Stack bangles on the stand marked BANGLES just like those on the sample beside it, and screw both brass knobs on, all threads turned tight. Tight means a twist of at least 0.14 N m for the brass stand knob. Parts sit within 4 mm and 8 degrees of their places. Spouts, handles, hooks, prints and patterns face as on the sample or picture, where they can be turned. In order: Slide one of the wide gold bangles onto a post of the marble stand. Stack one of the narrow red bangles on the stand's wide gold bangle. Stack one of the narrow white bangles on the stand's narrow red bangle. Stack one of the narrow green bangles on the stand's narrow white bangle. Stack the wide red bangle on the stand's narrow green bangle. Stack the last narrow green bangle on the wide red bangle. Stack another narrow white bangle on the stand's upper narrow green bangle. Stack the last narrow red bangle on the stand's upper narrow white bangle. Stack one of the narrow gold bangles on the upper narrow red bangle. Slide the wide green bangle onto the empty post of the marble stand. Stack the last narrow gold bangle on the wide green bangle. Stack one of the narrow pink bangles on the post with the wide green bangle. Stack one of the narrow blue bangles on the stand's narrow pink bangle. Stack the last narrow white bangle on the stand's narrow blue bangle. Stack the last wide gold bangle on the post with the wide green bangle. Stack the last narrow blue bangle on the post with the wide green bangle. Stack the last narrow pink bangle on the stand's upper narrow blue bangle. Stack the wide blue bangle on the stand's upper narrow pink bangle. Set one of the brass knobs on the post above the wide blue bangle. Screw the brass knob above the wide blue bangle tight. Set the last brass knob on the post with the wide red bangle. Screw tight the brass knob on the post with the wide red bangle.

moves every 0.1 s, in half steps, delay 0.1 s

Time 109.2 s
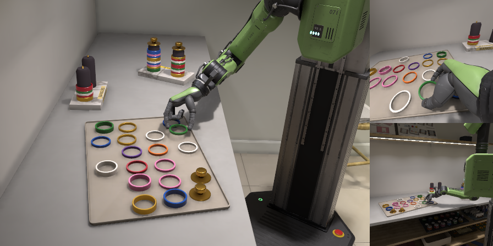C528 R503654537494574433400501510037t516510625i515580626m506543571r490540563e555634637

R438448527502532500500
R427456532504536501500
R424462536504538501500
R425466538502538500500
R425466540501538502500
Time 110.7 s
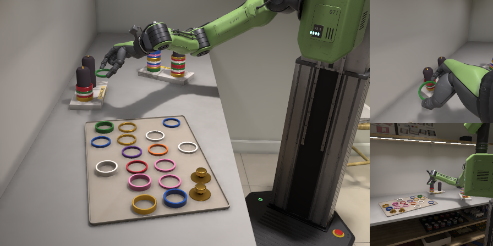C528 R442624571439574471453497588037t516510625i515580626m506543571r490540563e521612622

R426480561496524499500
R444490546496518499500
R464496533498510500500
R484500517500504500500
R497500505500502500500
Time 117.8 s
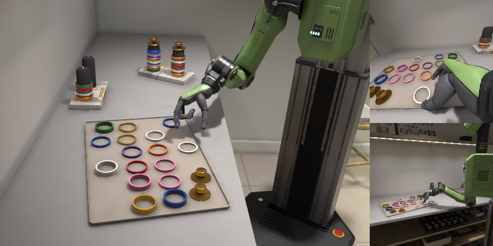C528 R513648525499574433400500501044t515506625i515587626m506544574r490540566e563643621

hold
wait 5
Rt500503500i500496500
hold
Ri500496500
Rt500503500i500496500
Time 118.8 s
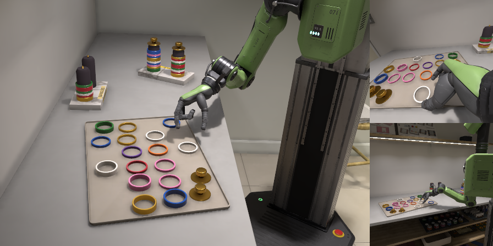C528 R513649525500574433400500500041t515508625i515584626m506544574r490540566e564643622

Ri500496500
Rt500503500i500496500
Rt500503500i500495500
Rt500503500i500495500
Rt500504500i500494500
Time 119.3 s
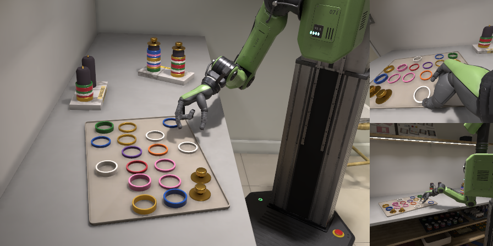C528 R513649525500574433400500500034t515512625i515578626m506544574r490540566e564643622

Rt501504500i500494500
Rt501504500i500494500
Rt500505500i500494500
Rt500505500i500494500
Rt500505500i500494500
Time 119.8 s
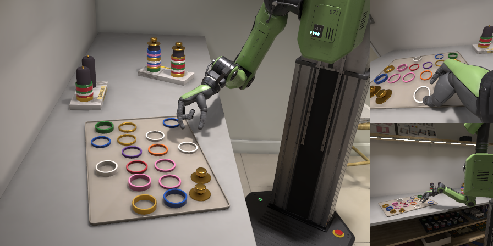C528 R513649525500574433400500500024t515518625i515569626m506544574r490540566e564643622

Rt500505500i500494500
Rt500506500i501493500
Rt500506500i501493500
Rt500506500i501493500
Rt500506500i501493500
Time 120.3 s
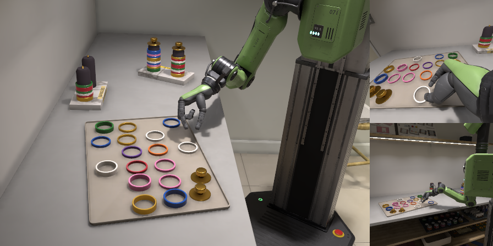C528 R513649525500574433400500500010t515526625i516559626m506544574r490540566e564643622

Rt500506499i501494499
Rt500506500i500496499
Rt500505500
Rt500505500
Rt500506500
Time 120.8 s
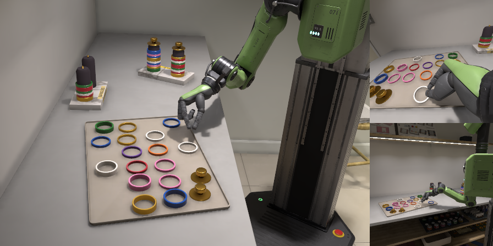C528 R513649525500574433400500500000t515535625i517551625m506544574r490540566e564643622

Rt499505500
Rt499504500
R499500496t500504499i501496499m500500499r500500499
R498502489502498500500m500500498r500500498
R500504484m500500497r500500497
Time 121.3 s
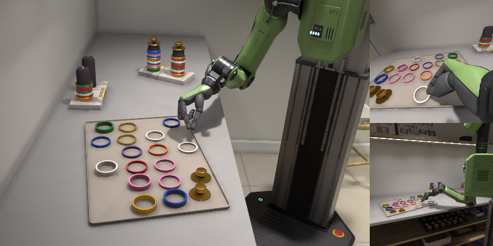C528 R513649525500574433400500500000t515540625i517552626m506544574r490540566e564643621

R498504481502498499500
R496506483504498499500
R498506483504496501500m500500499
R498506483504496501500
R498508483504496499500
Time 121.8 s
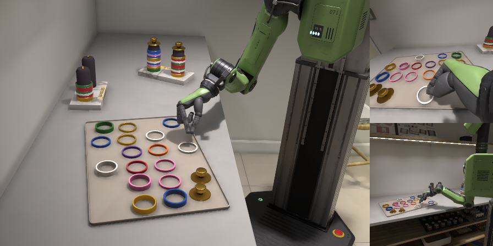C528 R512650520501576435400500498000t515540625i517551626m506544571r490540563e565645614

R498508483504496499500
R497508485506496501500
R497510487506496501500
R498508489504496501500
R498510491506496499500
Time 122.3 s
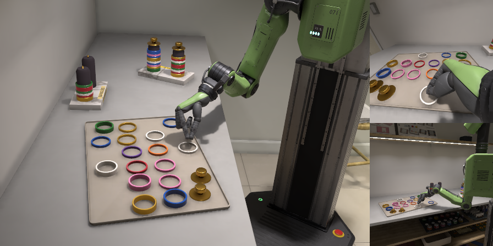C528 R512653516504579439400500494000t515540625i517551626m506544571r490540563e566646608

R499512494506496499500
R499514496
R500518500502498500500
R500520502
R498520500
